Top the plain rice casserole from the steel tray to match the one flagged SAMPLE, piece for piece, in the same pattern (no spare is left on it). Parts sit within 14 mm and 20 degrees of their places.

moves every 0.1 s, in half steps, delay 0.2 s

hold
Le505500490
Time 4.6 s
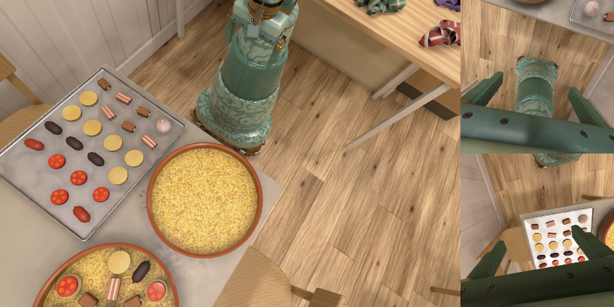C568 R443609393500600500585500448110e498573435 L530624362500600499414501552110e592579397

Le513498473
Le517498466
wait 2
R501498502 L501498502
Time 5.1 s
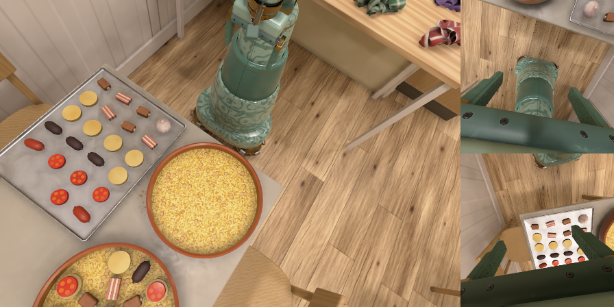C568 R443609393500600500585500448110e498573435 L530624362501600499414501552110e594579393

hold
hold
hold
Re491504511
Re476508524
Re471508529
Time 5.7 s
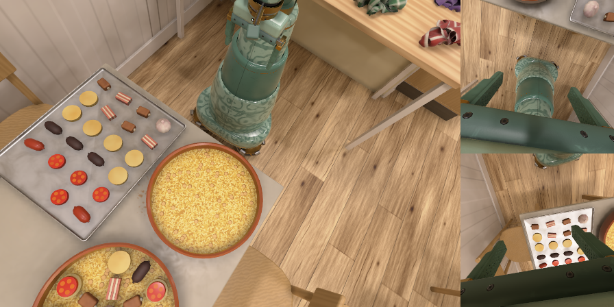C568 R443609393500600500585500448110e498573436 L530624362500600499414501552110e595579392

hold
hold
hold
hold
B501500501
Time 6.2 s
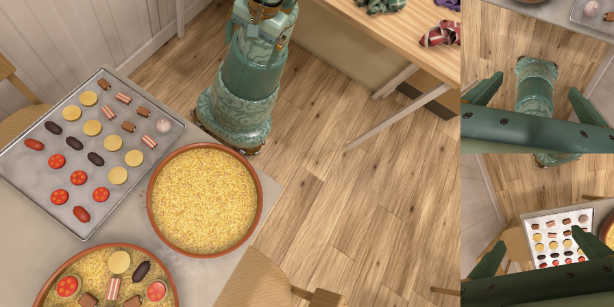C568 R443609393500600501585501448110e494574440 L530624362500600499414501552110e595579392

B504501504
B508503508
B511504512
B515505515
B518506518
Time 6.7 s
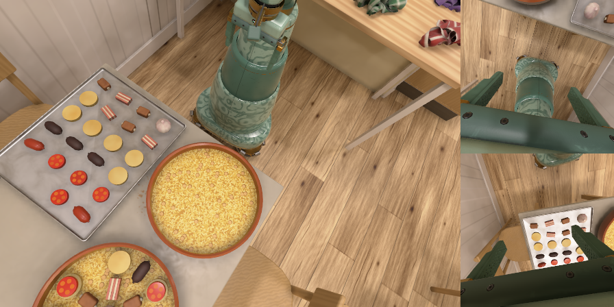C568 R443609389500600500586500449110e493574435 L531624360500600499414501550110e595579390

B521507521
B523508524
B526509526
B528510528
B529510530
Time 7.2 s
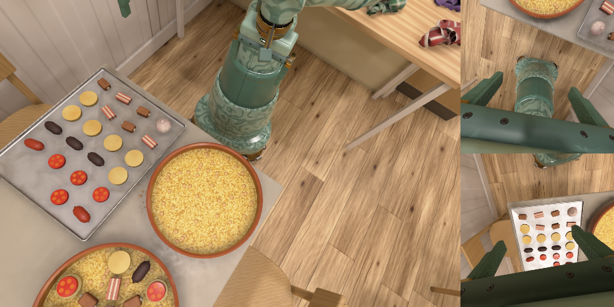C568 R446609369500600500590500456110e492574418 L535624347500600499410501544110e597579381

B531511532
B532511533
B532511533
B532511533
B532511532
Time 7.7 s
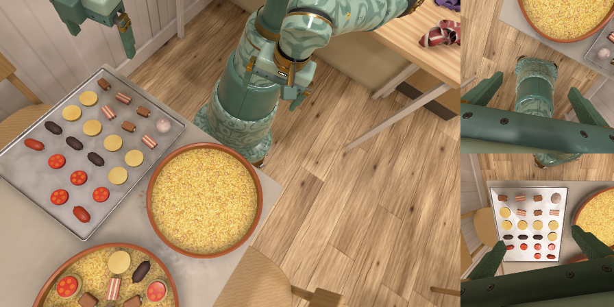C568 R452609340500600500594500466110e493574393 L543624328500600500406501533110e601579369

B531511532
B530511531
B528510529
B526509527
B524508525
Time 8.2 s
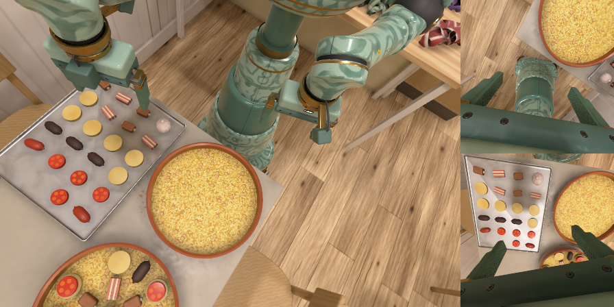C568 R462609311500600500597500478110e496574369 L554624309501600500402501522110e607579357

B522508522
B519507519
B516505516
B513504513
B509503509
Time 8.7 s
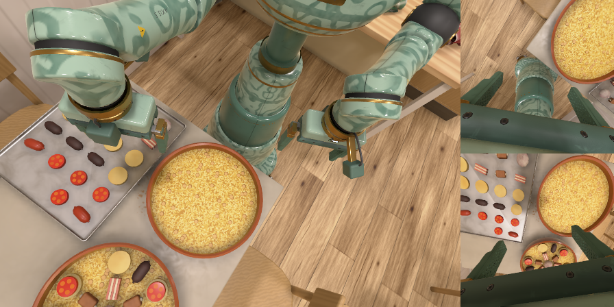C568 R471609291500600500599500486110e500574353 L563624297501600500401501514110e611579350

B505502505
hold
hold
hold
hold
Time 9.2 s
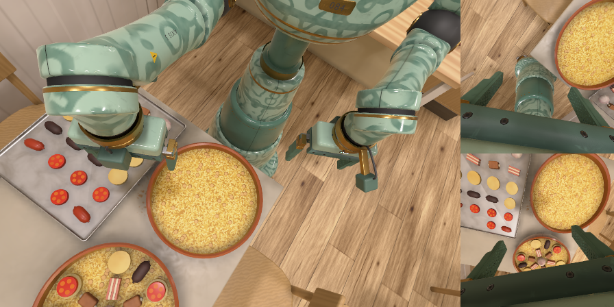C568 R474609285500600500599500488110e501574349 L566624294501600500401501511110e612579348

hold
hold
hold
R500504535500500500460 L511494503
R499508569500498500460 L526486505
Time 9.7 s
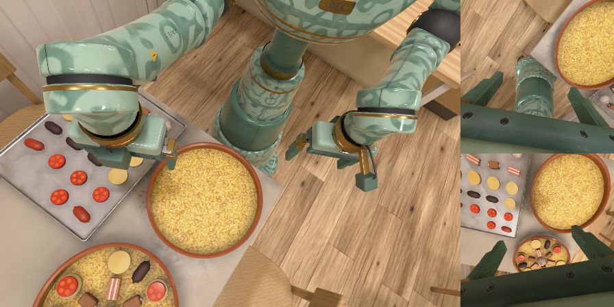C568 R474609286500600500599500488110e501574349 L566624294501600500401501511110e612579348

R499510590500498500460e501530581 L546476509
R499512596500498500487e501526587 L564468511
R499514596500498500500e505520588 L577464513
R498514594e502514591 L585460513
R499516596502496499500e500508594 L591456513
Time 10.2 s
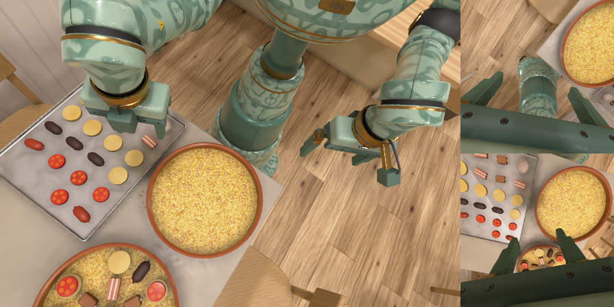C568 R474611305499600500599501489062e502580369 L576618296500600499401500512110e618580354

R499516596e501502596 L591456513e523504529
R498518594e500498598 L585460513502500499500e579494498
R497518590500498500500e501492596 L574466512e620480475
R501518581e508486585 L557476508e609474474
R501518566502498499500e512484569 L537486506e577474479
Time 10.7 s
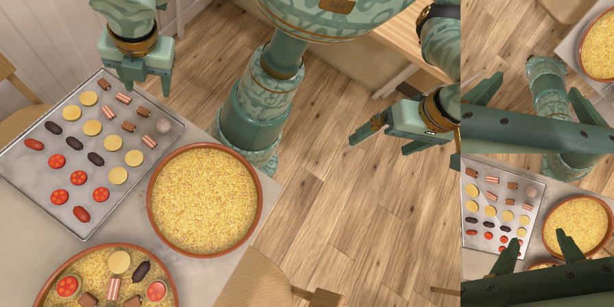C568 R474615327500600500600500491062e503581389 L597608299500600499401500512110e627581359

R497514540e505490540 L518492503e544484487
hold
hold
hold
hold
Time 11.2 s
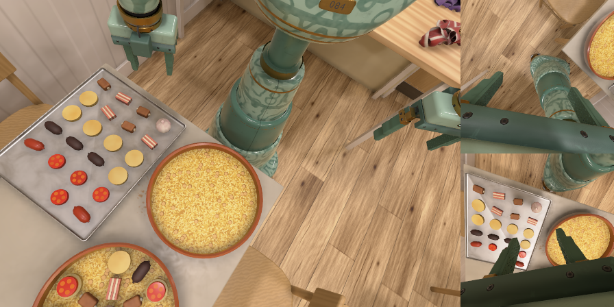C568 R473619341500600500600500493062e505579404 L605604300500600500401500512110e645576355

hold
R501502502 L500502500e511496495
R500508500e500510500 L500510500e537490479
R500520500e500520500 L502520499e557488467
R502530499e498532501 L502530499e560494464
